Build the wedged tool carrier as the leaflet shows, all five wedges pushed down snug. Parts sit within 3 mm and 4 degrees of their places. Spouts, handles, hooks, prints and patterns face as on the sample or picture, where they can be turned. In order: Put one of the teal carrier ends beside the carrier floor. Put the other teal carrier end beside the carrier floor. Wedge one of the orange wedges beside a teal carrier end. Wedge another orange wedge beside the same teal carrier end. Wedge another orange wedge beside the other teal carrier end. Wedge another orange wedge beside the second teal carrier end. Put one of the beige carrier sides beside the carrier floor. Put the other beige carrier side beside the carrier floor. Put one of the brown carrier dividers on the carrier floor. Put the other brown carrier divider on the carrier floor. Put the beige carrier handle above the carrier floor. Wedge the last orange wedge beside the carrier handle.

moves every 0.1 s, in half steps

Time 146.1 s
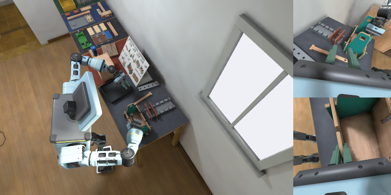C561 R469932417475587542587501550008e473852324 L463891489568547443435500424030e353843527

hold
Re501500498 Le496514499
hold
Re498500499 Le496512499
hold
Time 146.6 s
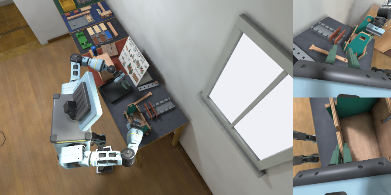C561 R469932417475587542587501550008e473852324 L463891489567547443435500424030e352846527

Re498500499 Le496512499
L499502502502500501500
Le495514496
hold
L500498500
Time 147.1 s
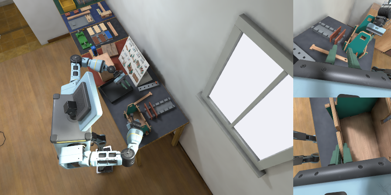C561 R469932417475587542587501550008e473852324 L463891489567547443435500424030e351849527

hold
hold
hold
R500500500500500500519 L515512488501504503497
R501496498 L534526474503510503500
R504476495 L553540461505514504500
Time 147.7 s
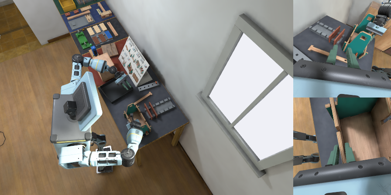C561 R469932417475587542587501550025e473852324 L466894486565549441433500426027e358847528

R508450490 L562548454506516506500
R506428481500504500500 L564550448506516506500
R504420470502508501500e498440455 L566550449506518506500
R500426449506518502500 L566550451506518506500e613506479
R499436428509528503500 L566550451507516504500
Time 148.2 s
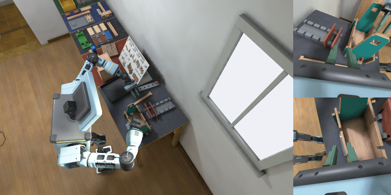C561 R470914410478586546590500543027e473838313 L485907473551555434421500438027e390843526

R505456411513530506500 L564554448509516505500
R516468404515530505500 L566546451509518505500
R522482400515528505500 L562548454507516504500
R524488400514526503500 L557544458508514503500
R524496400514526503500e436512391 L543534468506510502500
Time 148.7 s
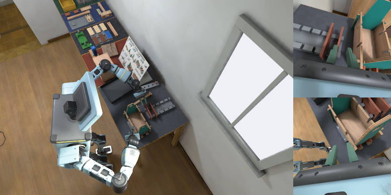C561 R474906384490578561599500516027e462836279 L502921460538562432413500451027e416850514

R525498401516526503500 L529520478504508501500
R525500401516528501500 L514510490
R524502398515528499500
R524502398515526499500
R524502398515526499500
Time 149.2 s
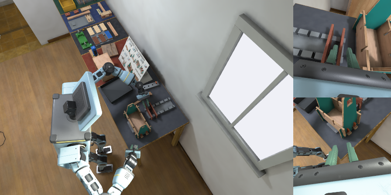C561 R481906356507568573600500491027e439843253 L506923457535564431411500455027e421852510

R524500398516528497500
R525498396514530496500
R523498396514528496500
R523496396515528494500
R525496401515528494500
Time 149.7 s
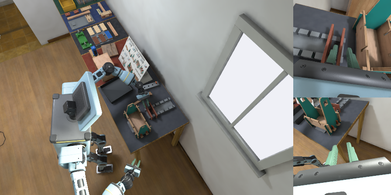C561 R487905328530556577593500464027e414846241 L506923457535564431411500455027e421852510

R525496407513526494500
R521496427510520495500
R514496452508514496500
R508498477
hold
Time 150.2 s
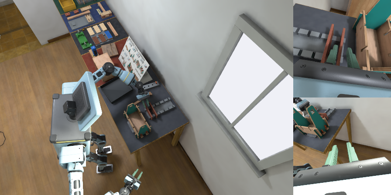C561 R492904311544548576586500449027e404845239 L506923457535564431411500454027e421852510

hold
hold
L504516495
L508532490
L506540487
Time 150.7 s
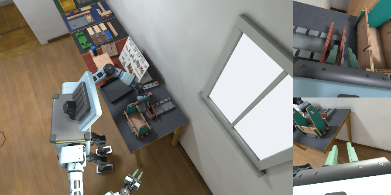C561 R492904311544548576586500450027e404845239 L507928455535564431411500455027e422854509

L506536487
L505532491
L505526491
L502514494
hold
